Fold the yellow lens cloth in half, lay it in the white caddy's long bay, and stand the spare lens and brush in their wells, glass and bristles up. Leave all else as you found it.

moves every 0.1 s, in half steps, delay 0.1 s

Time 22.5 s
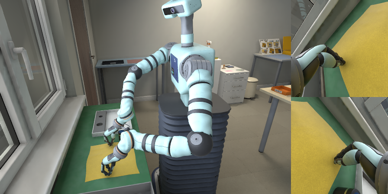C523 R448656448498600500401498483000t512535605i518543606m504541606e485570513 L457656398498600500599502517000t510459603i518461604m503453605e546596370

R503468499t501509497i499494498m500498498e491496514 L501466504t504489496
R502466501e491496514 L503466505
R502470501m500498499e494494513 L501468503t505490495i500506497
R504476501499500502500i499494498e496494507 L502476501
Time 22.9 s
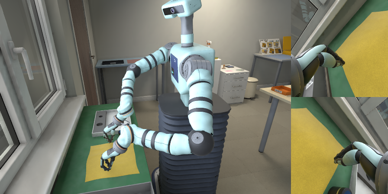C523 R449650447498600500401498483000t512537605i518543606m503541605e483569515 L457650399497600500599503517000t508459603i516461604m503453605e546595369

R503486503
L501494503
Rt501505498i500496498m500499499 L501496503t505491496
Rm500499500
Rt501504499
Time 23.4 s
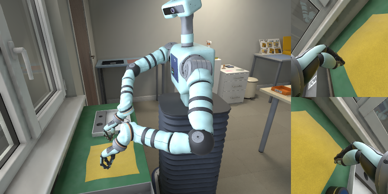C523 R449648447497600500401497483000t512536605i517542606m503541605e482568516 L457648399497600500599503517000t509459603i516461604m503453605e546593368

Rt502506498i500497499m500499500
hold
Rt501505499i500499500m500500499
Rt501505499
hold
Rt501505498i499497499
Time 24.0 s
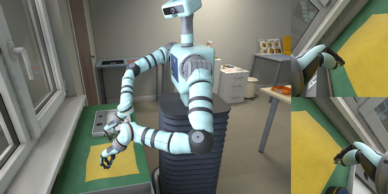C523 R449648447497600500401497483000t512536605i518542606m503541605e482568516 L457648399497600500599503517000t509459602i516461604m503453605e546593368

Rt501505498
Rt501506498m500499500
Rt501507497i499495498m500498499
Rt502508497
R501498503t502505498i500497498m500500499 L502498501t505495498i500503499m501503499
R501502503t501501499i500500499m500502500 L502500501t504503501i501497501m501502500
R501502503t501492500i500507500m500508501 L501502503t504512502i501489501m500497500
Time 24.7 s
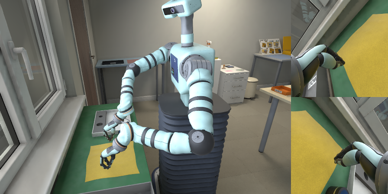C523 R449648447497600500401497483000t512537604i518543605m503542604e483569516 L457648398497600500599503517000t509459603i517461604m503453605e546593368

R501502503t501496500i500502500m500504501 L501504503t504508502i501493501m500501500
R501504503t501492500i500507500m500508500 L502502501t504512502i501488501m500495500
R501504503t500497500i500502500m500503500 L502502501t502505501i500496501m500499500
R501502503t500492500i500508500m500508500 L501502503t500508500i500492500m500493500
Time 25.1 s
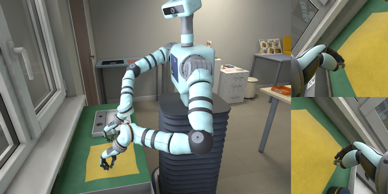C523 R448650447497600500401497483003t513532604i518547605m503547605e483569516 L457649398497600500599503517003t512468604i518453605m503452605e546594368

R501502504t500497500i500503500m500503500 L501502503t500502500i500498500m500499500
R501502504t500492500i500508500m501507500 L502502501t500507500i500494500m500494500
R501502504t500497500i500502500m501502500 L502504501t500502500i500499500m500499500
R503504503t500493500i500507500m500507500 L502504501t500507500i500493500m500493500
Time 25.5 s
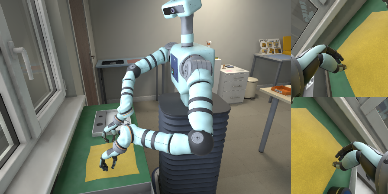C523 R448651448497600500401497483015t513526604i518553605m503553605e483570516 L457651398497600500599503517014t513474605i518447605m503447605e546594369

R503504503t500498500i500502500m500502500 L502502501t500501500i500499500m500499500
R501502503t500493500i500507500m500507500 L501502503t500506500i500493500m500494500
R501502503t500498500i500502500m500502500 L501502503t500502500i500499500m500499500
R501504503t500493500i500507500m500507500 L501502503t500507500i500493500m500493500
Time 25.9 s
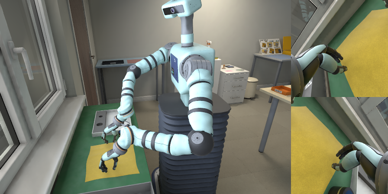C523 R448652448497600500401497483025t512521604i518558605m503558605e484571516 L457652398497600500599503517023t512478605i518443605m503443605e546595369

R501504503t500497500i500502500m500502500 L501502503t500501500i500499500m500499500
R501502504t500492500i500507500m500507500 L502502501t500506500i500494500m500494500
R501502504t500498500i500502500m500502500 L502502501t500501500i500499500m500499500
R503502503t500493500i500506500m500506500 L501502503t500507500i500494500m500493500
